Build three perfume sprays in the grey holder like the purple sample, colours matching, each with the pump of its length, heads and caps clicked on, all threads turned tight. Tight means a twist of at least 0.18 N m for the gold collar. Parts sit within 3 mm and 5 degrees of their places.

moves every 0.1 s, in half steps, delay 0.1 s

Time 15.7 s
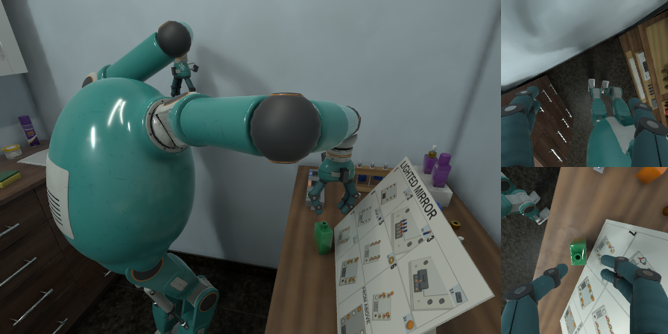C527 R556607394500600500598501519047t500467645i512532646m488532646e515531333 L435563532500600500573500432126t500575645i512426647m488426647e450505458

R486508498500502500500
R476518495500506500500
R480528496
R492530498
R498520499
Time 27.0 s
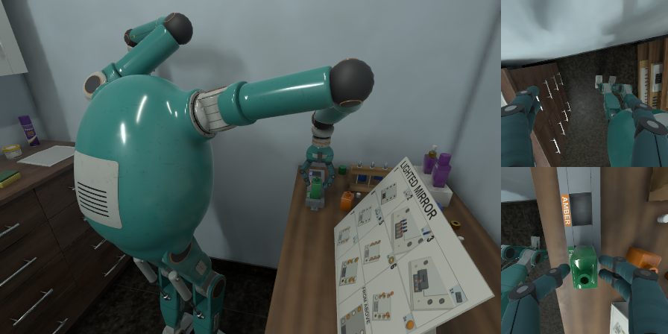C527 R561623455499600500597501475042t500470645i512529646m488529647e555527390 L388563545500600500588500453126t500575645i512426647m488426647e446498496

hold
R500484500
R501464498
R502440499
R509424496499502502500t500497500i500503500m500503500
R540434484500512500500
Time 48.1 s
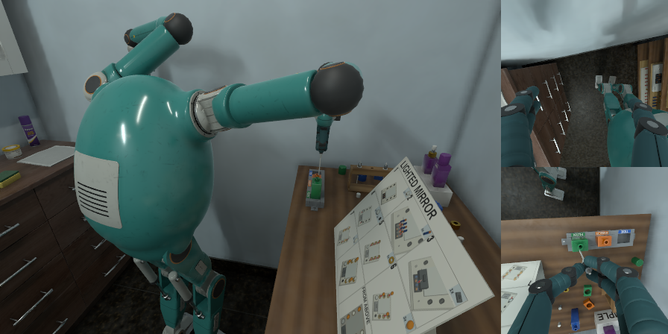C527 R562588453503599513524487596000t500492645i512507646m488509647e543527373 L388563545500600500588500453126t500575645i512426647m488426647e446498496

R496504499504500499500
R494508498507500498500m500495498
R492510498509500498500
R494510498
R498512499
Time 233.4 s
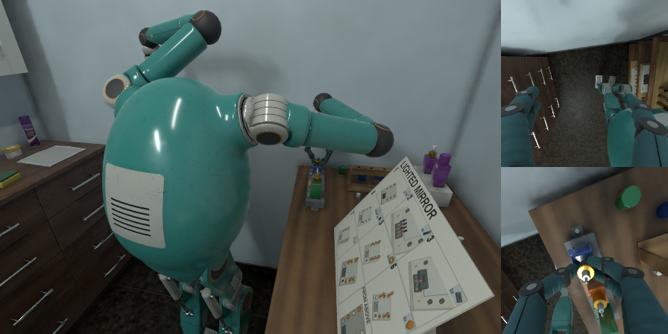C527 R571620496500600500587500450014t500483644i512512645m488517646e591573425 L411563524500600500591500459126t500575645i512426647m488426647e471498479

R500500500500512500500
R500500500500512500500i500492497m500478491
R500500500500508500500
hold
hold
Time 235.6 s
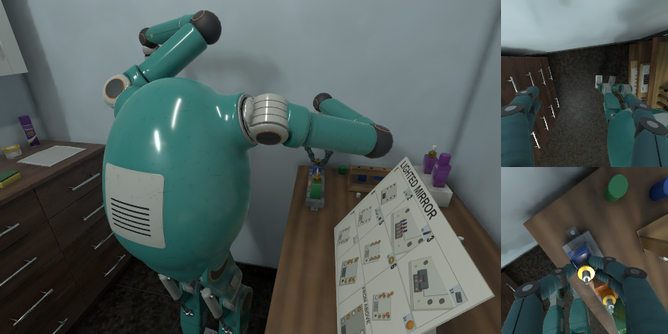C527 R571620496500600500574500433023t500478644i512515645m488524647e591573425 L411563524500600500591500459126t500575645i512426647m488426647e471498479

Rm500499500
hold
hold
Rt500497501i500508500m500503500
Rt500494501i500512501m500504500
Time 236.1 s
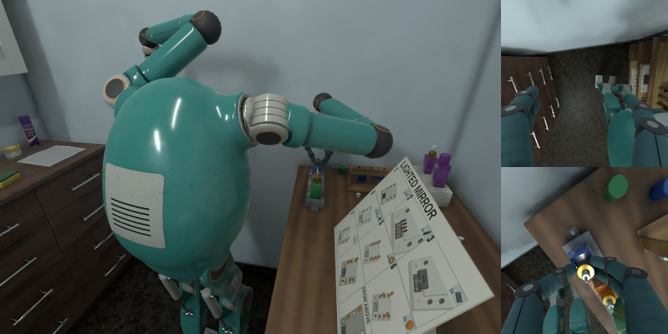C527 R571620496500600500574500433022t500480644i512516645m488523647e591573425 L411563524500600500591500459126t500575645i512426647m488426647e471498479

Rt500494501i500513501
Ri500506501
hold
Rt500498500
Rt500499500
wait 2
R500482500
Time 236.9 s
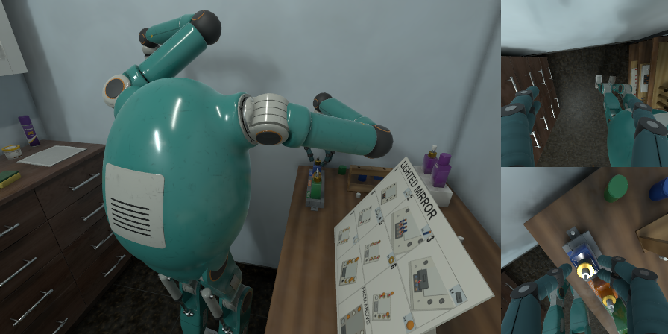C527 R571620496500600500574500433037t500473645i512527646m488527647e591573425 L411563524500600500591500459126t500575645i512426647m488426647e471498479

R502458499
R505428497500494500500e514444502
R513412491500484500500t500495500i500504500m500504499e519420493
R542426470500454500500m500505499e519426462
R572458446499424502500
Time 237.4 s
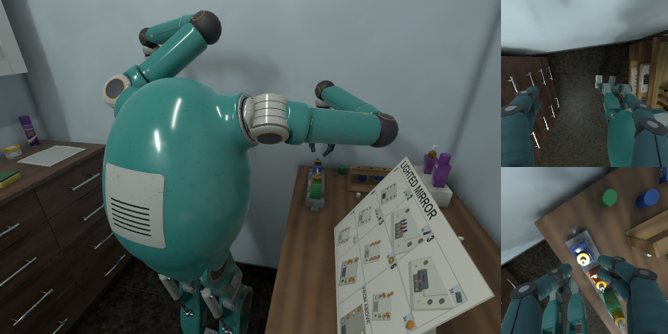C527 R572606495501600500578500437038t500472645i512527646m488527647e593563425 L411563524500600500591500459126t500575645i512426647m488426647e471498479

R588486434499408502500
R590502434499402502500
R587506435500402500500
R585506437500404500500
R585506437500404500500
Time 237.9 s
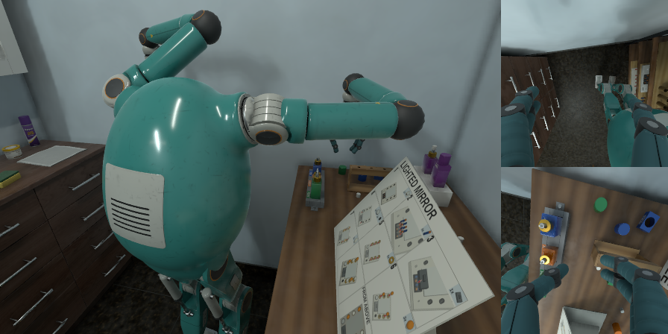C527 R593601479499600500599501512046t500468645i512531646m488532646e596551404 L411563524500600500591500459126t500575645i512426647m488426647e471498479

R585506437500404500500
R585506437500406500500
R585506437500406500500
R585508437500404500500
R587510437501404498500
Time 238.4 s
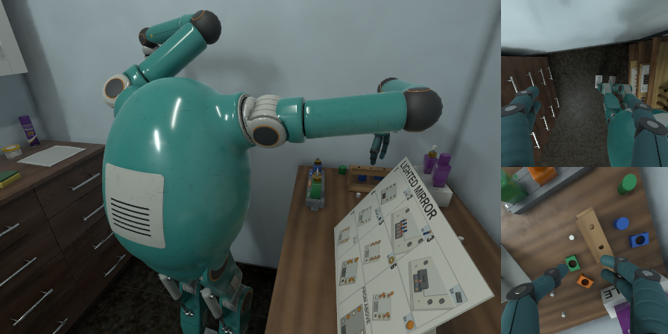C527 R616603461499600500555500583046t500468645i512531646m488532646e593541390 L411563524500600500591500459126t500575645i512426647m488426647e471498479

R584520439501406498500
R577548443500414500500e500506494
R566576452500426500500
R545596467500450500500
R524596482499472498500
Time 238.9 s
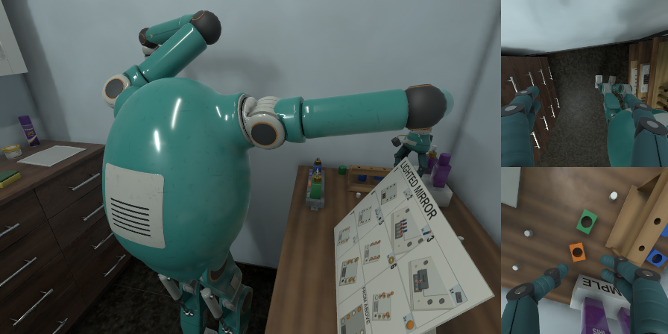C527 R636613446499600500479499598046t500468645i512531646m488532646e592541387 L410563524500600500591500459126t500575645i512426647m488426647e471498479

R507580491499488498500
R501552498
R499524502
R499508502500500500500
hold
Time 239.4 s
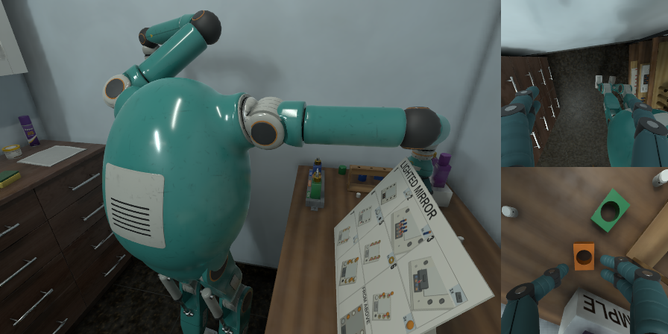C527 R639631443500600500467500594046t500468645i512531646m488532646e593551388 L411563524500600500591500459126t500575645i512426647m488426647e471498479

hold
hold
R495506496500502500500
R491514493500504500500
R491522493500504500500
R495526496500504500500
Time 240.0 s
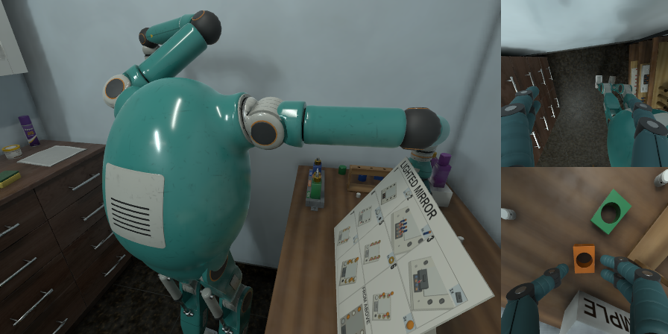C527 R638632442500600500468500595046t500468645i512531646m488532646e593552387 L411563524500600500591500459126t500575645i512426647m488426647e471498479

R496524499
R498518499
hold
R500502500
Rt500504500i500496500m500496500
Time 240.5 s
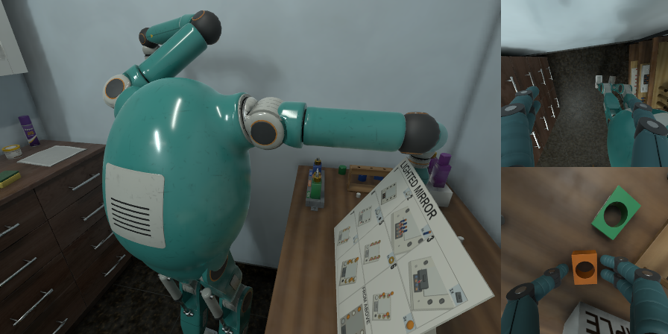C527 R637637442500600500470500595046t500468645i512531646m488532646e593554387 L411563524500600500591500459126t500575645i512426647m488426647e471498479

Rt500507500i500494500m500493500
Rt500504500i500497500m500497500
Rt500502500i500498500m500498500
Rt500505500i500496500m500496500
hold
Ri500496500
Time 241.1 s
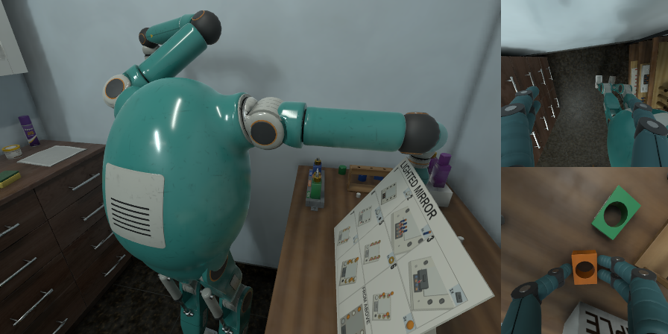C527 R637637442500600500470500595033t500475645i512525646m488526646e593554387 L411563524500600500591500459126t500575645i512426647m488426647e471498479

Rt500501500i500499500m500500501
Rt500506498i500496499m500496499
Rt500511496i500493498m500492498
Rt500513495i500491497m500490497
Rt500512496i500490497
Rm500490497
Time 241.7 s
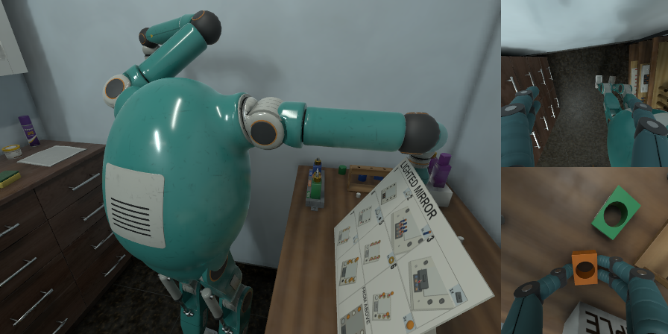C527 R637637442500600500470500595029t500478645i512524646m488524646e593554387 L411563524500600500591500459126t500575645i512426647m488426647e471498479

hold
hold
R500484500
R498464501
R491438504500496500500
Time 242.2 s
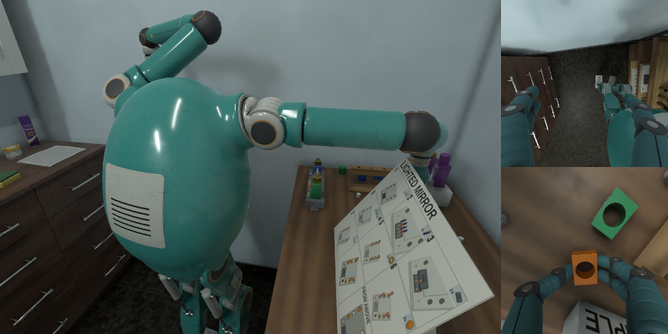C527 R637635442500600500470500595029t500478645i512524646m488524646e593553387 L411563524500600500591500459126t500575645i512426647m488426647e471498479

R477420508500490500500
R453416520500480500500
R427428529500472500500
R409446536499464502500
R399462540499460502500
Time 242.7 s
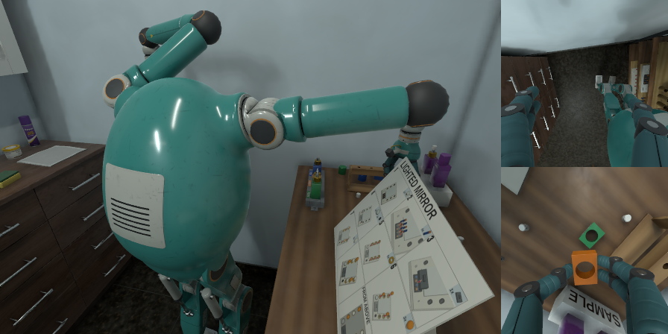C527 R625616447501600500454500589029t500478645i512524646m488524646e591537384 L411563524500600500591500459126t500575645i512426647m488426647e471498479

R397470541499460502500
R397470541499460502500
R397472541499460502500
R397472541499458502500
R397472541501458502500e516542525
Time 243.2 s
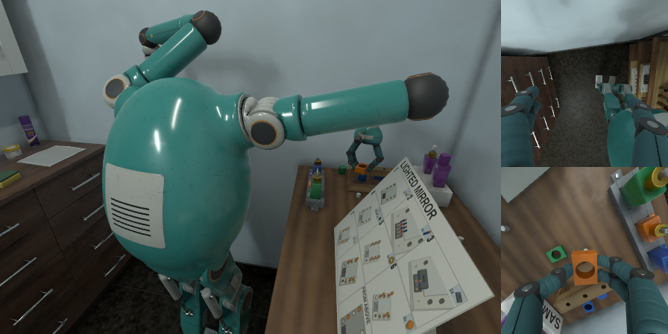C527 R598608459500600499424501566029t500478645i512524646m488524646e591534385 L410563524500600500591500459126t500575645i512426647m488426647e471498479

R397472541501460502500
R397474541499460502500
R399482540500460500500
R420514533500468500500
R443546523499478502500
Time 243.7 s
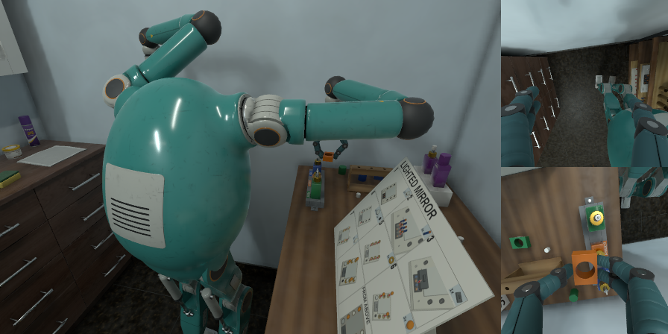C527 R571602470501600500406501533029t500478645i512524646m488524646e595549398 L411563524500600500591500459126t500575645i512426647m488426647e471498479

R470554512499488502500
R489544503
R498526499
hold
hold
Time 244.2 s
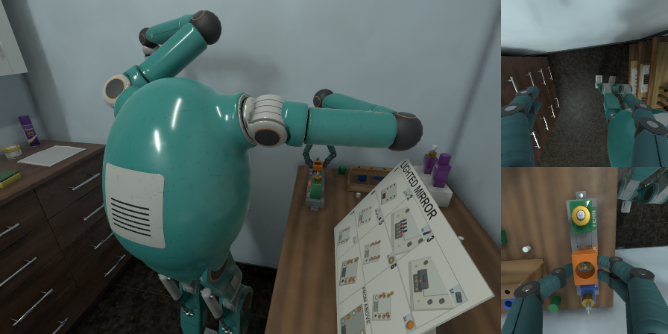C527 R565612472500600500403500526029t500478645i512524646m488524646e595559404 L411563524500600500591500459126t500575645i512426647m488426647e471498479

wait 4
R501500502
R503502505
R504504509499500502500
R503504511
R501504511
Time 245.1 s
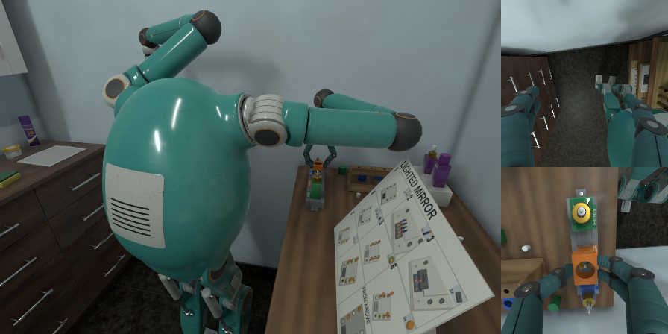C527 R566612473499600500403500526029t500478645i512524646m488524646e595560405 L411563524500600500591500459126t500575645i512426647m488426647e471498479

R502506509500502500500
R502508507
R501510502
R500510500
R500512500
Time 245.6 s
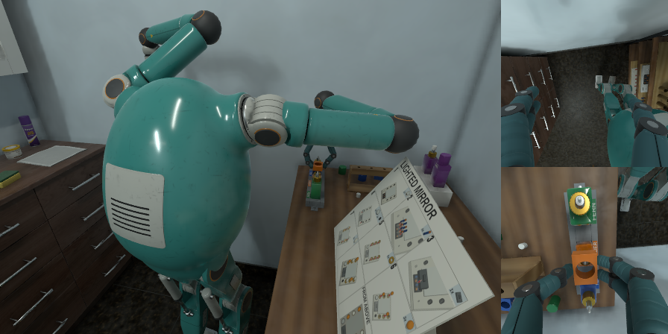C527 R566614475499600499404499527029t500478645i512524646m488524646e595562406 L411563524500600500591500459126t500575645i512426647m488426647e471498479

R500512500
R500512500
R500512500
R500512500
R500510500
